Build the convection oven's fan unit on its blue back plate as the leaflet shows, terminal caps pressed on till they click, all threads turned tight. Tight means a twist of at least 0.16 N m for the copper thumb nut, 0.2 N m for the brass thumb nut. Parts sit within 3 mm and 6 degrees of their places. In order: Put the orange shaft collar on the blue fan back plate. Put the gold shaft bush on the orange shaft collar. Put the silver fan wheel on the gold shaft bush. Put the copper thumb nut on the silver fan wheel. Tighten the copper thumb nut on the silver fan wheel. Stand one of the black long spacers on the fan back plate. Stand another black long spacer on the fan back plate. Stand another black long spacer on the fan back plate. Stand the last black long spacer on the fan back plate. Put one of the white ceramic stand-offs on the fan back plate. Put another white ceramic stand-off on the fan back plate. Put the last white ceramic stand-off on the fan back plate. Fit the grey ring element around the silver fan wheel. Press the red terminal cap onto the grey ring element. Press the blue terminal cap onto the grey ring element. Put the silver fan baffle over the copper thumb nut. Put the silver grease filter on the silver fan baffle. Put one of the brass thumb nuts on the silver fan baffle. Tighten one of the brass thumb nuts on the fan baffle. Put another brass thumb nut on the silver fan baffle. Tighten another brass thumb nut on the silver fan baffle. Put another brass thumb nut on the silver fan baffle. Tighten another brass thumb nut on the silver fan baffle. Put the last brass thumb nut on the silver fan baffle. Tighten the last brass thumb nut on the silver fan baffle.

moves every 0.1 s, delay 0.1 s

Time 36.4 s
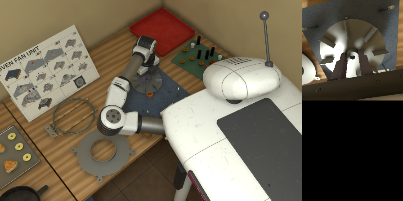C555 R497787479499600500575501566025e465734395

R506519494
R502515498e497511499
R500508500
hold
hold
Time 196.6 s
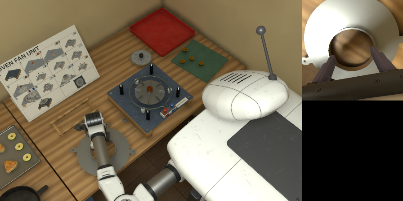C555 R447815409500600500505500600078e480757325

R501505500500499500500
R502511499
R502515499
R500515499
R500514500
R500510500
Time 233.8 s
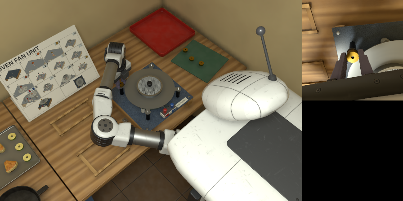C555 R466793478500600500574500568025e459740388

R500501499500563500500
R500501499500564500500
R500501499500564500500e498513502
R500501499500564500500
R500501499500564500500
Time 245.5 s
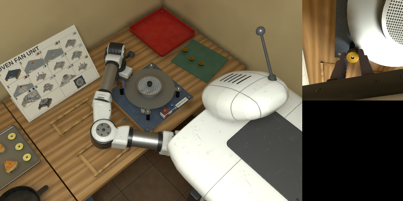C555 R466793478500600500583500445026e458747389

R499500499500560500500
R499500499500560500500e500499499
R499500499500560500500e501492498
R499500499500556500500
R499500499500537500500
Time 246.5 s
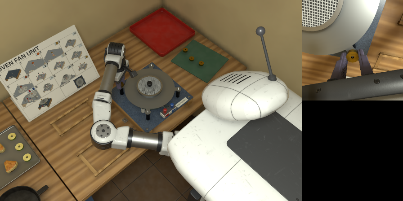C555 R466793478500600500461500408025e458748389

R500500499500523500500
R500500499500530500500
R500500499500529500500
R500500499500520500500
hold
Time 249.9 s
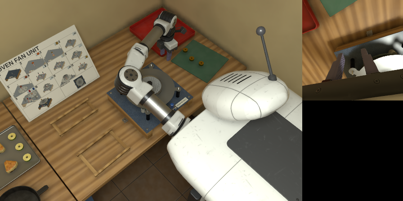C555 R521788519500600499564500423038e480730438

R540520529500460500500
R539521529500461500500
R539523529500463500500
R539525529501466500500
R538527527501472500500
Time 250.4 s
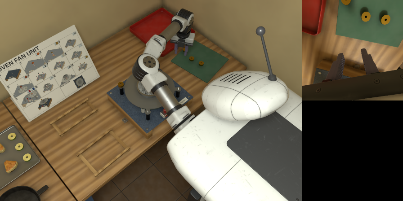C555 R541798534500600499598500481038e497733456

R535529525501480500500
R525530518501489500500
R515528511
R505522505500499500500
R502515501
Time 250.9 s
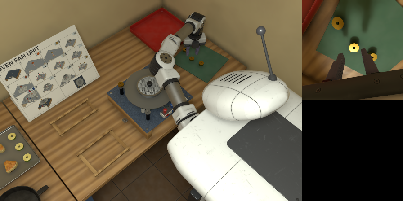C555 R556813545500600500599500512038e512743467

hold
R500502500
hold
hold
R500507499
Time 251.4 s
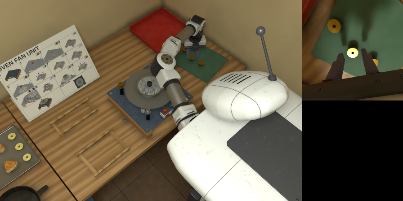C555 R557817545500600500599500512038e513745467

R500513498
R500515499
R500512500
R500507500
hold
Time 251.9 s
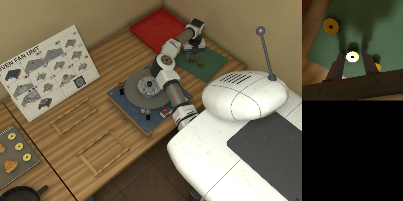C555 R557822545500600499599500512038e512747468

hold
R500500500500500500462
hold
hold
hold
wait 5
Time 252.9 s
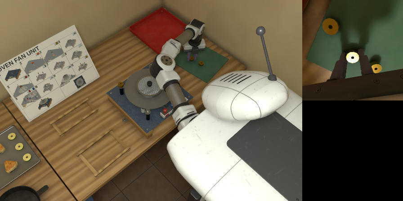C555 R557823545500600500599500512026e512748468

hold
R499491500
R497481498500499500500
R489470493501495500500
R480465487500489500500
R473464484500478500500
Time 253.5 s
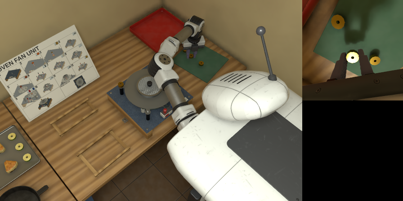C555 R555816544500600500599500515026e510744466

R472468482500468500500
R472474482499462500500
R473477483499460499500
R474479484500460499500e479488481
R474480483500460500500e476496480
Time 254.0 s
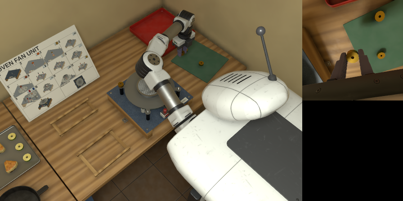C555 R540800534500600500572500569026e498731456

R473481483499460500500e477499481
R472481483499460500500e477501480
R472481483500460500500e479498479
R472482482500460500500e479501479
R472483482499460500500e482497479
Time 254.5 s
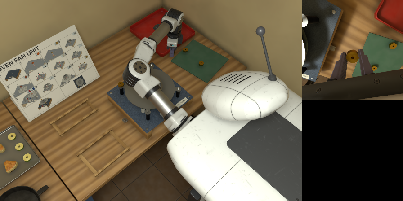C555 R527791526500600500517500599026e486730445

R472484483499460500500e484494478
R471485482500460500500e483498478
R470486481500461500500e483498476
R466489479500465500500
R466493479499472500500
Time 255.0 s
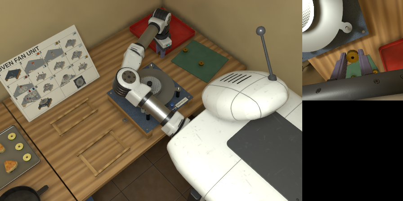C555 R511782516500600500443500582026e477728433

R474504483499483500500
R485516490500492500500
R493519497
R498515499
R500508500
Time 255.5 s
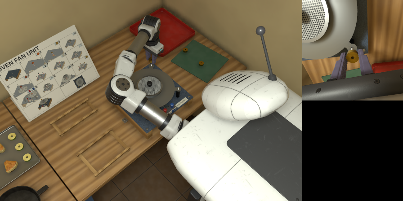C555 R501787510500600500427500568026e472728424

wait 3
R501500500
R501501500
R501503500
R500505500
R500505500
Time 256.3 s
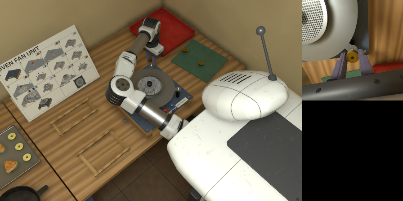C555 R501789510500600500427500568026e472729424

R500505500
R500505500
R500505499
R500504499
R500504500
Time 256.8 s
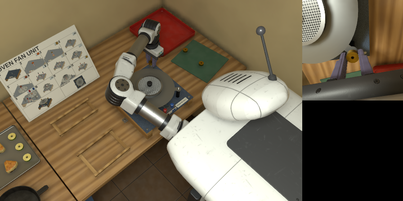C555 R502791510500600500427500568026e471730424

R500504500
hold
hold
R500501500500525500500
R500501500500550500500
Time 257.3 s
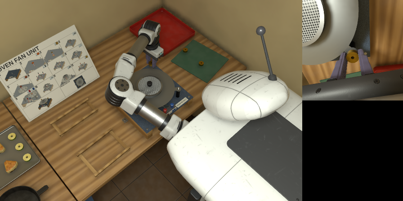C555 R501792510500600500427500568025e471730424

R500501500500563500500
R500501500500564500500
R500501500500564501500e496517502
R500501500500564501500
R500501500500565500500
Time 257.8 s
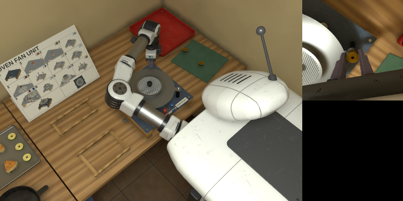C555 R501792510500600500517500599025e469737425

R500501499500565500500
R500501499500564500500
R500501499500564500500
R500500499499565500500
R500500499499565500500
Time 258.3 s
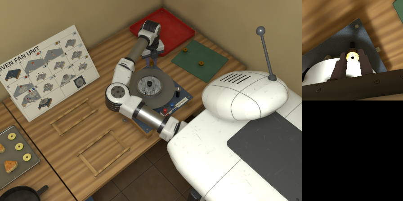C555 R502792510500600500596500527025e468742426

R500500500500564500500
R500500500500564500500
R500500499500564500500
R500500499500564500500
R500500499500564500500e499510501
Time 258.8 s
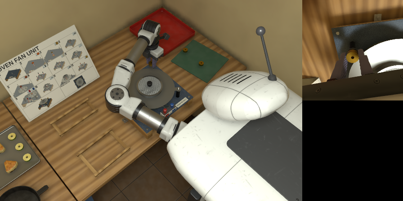C555 R502792510500600500566500425025e468746426

R500500500500564500500
R501500500500564500500
R501500499500563500500
R501500499500564500500e500499500
R501500499500564500500e500492498
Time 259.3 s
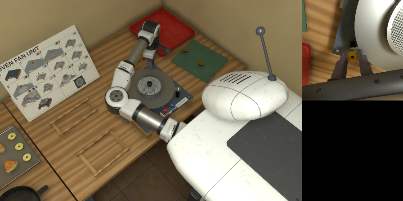C555 R501792510500600500461500408024e468750427

R500500499500564500500
R500500499500555500529
R500500499500514500500
R500500499500468500500
R500500499500442500500
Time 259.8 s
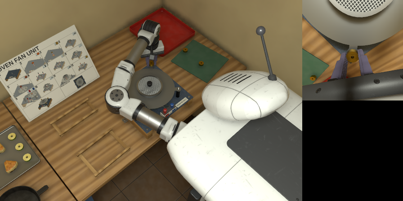C555 R502792510500600500404500471024e468748427

R500500499500436500500
R500500499500435500500
R500499500500436500500
R500499500500436500500
R500500500500436500500
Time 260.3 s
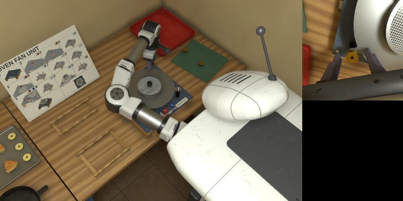C555 R501792510500600500480500402053e468744426

R500500500500436500500
R500500500500437499500
R500500500500437499500
R500500500500436500500
R500500501500436500500
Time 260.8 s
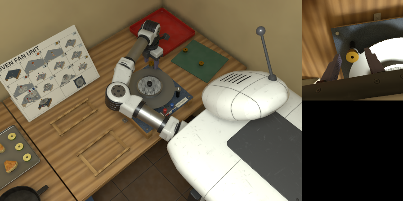C555 R501792509500600500580500439053e469739425

R500500500500437500500
R500500500500437500500
R500500500500436500500
R501499500500436500500
R500499500500436500500
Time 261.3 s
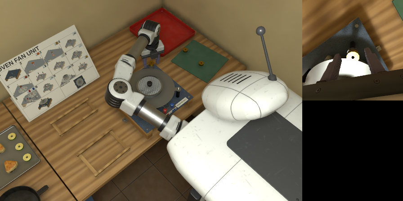C555 R501793510500600500594500535053e470733425

R500500500500437500500e500499499
R500500500500437500500e499504500
R500501500500436500500
R500500500500436500460e500500500
R500499500500436500460e499501500
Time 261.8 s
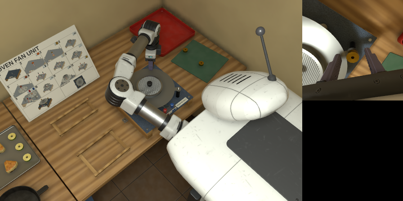C555 R501793510500600500497500600053e471730424

R500500500500440500460
R500500500500461500460
R501500500500485500469
hold
R500500500500500500500
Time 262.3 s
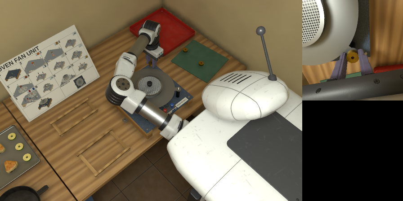C555 R501792510500600500427500568026e472729424

hold
hold
R500500500500525500500
R501500500500550500500
R501500500500563500500
R501500500500563500500
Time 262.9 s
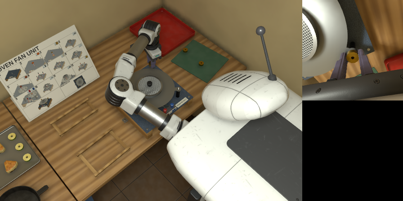C555 R501792510500600500453500588025e471731424

R501500500500564500500
R501500500500564500500e496516502
R501500499500564500500
R501500499500564500500
R500500499500564500500
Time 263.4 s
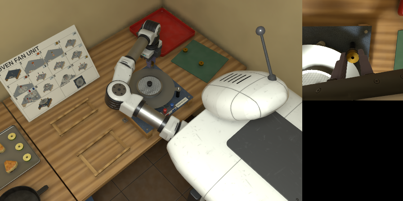C555 R501792510500600500568500574025e469738425

R500500499499564500500
R500500499499563500500
R500500499500563500500
R500500499500564500500
R500500499500564500500
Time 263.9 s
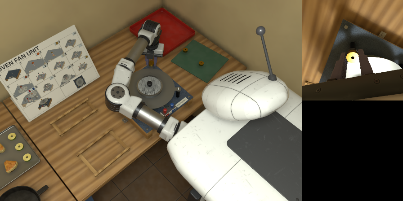C555 R502792510500600500596500471025e468743426

R500500499500564500500e499511502
R499500499500564501500
R499500499500564501500
R500500500500563500500
R500500500500563500500
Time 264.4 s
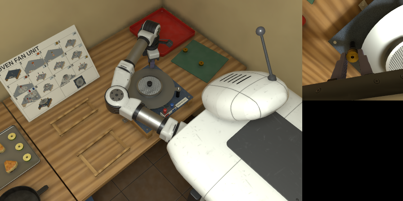C555 R501792510500600500526500403024e468747426

R500500499500564500500
R500500499500564500500
R500500499500564501500
R500500499500564501500e500493498
R500500499500556500529
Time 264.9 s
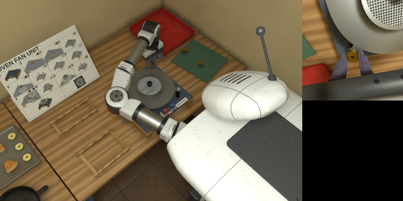C555 R501793510500600500418500443024e468750427

R500499499500514500500
R500499499500468500500
R500499499500442500500
R500500500500436500500
R500501500500436500500
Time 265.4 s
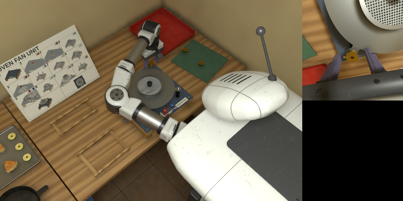C555 R502792510500600500431500428053e468746426

R500500500500436500500
R500500500500436499500
R500500500500436499500
R500500500500436500500
R500500500500437500500
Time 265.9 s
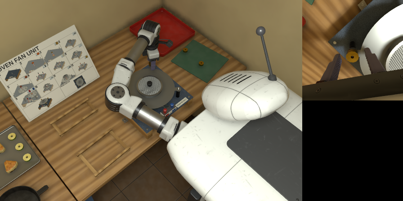C555 R501792510500600500536500407053e468742425

R500499500500437500500
R500500500500436500500
R500500500500436500500
R500500500500436500500
R500500500500437500500
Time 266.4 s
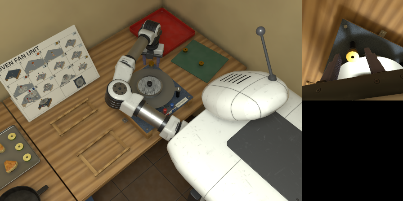C555 R501792510500600500600500491053e469736425

R500500500500437500500
R501500500500436500500
R500499500501436500500e500498499
R500499500501436500500
R500501500500437499500e501497499
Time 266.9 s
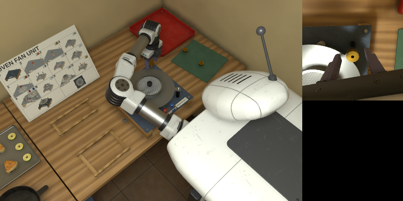C555 R502792510500600500551500586053e471730424

R500500500500437500500e500502501
R500500500500436500460
R500500500500436500460
R500500500500440500460
R500499501500461500500e503493500
